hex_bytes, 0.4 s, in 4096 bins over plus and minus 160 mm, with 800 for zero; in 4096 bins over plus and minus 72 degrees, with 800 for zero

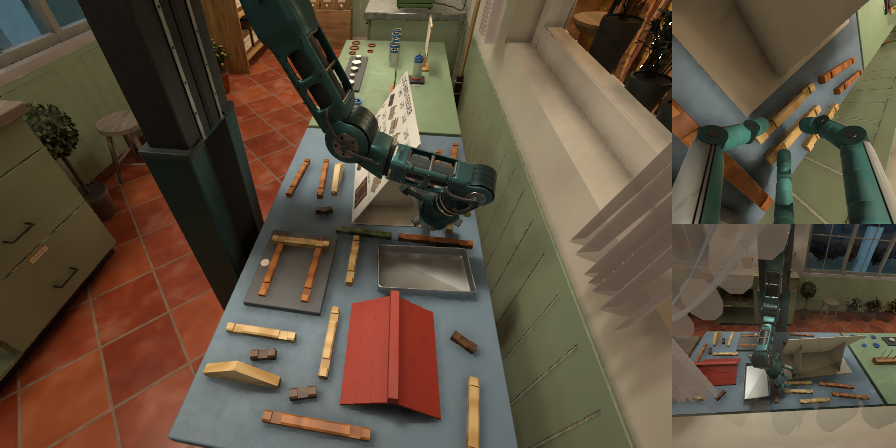R 250 610 637, 20 73 66, 87 -44 23, 42, tips 0 -29 152, 25 15 152, -25 15 152. Base. Camera 666, -2 71 70, 100 3 0

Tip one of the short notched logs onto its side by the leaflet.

74976E8C4800800800CCA8008658037B07D98058457D3805800800800
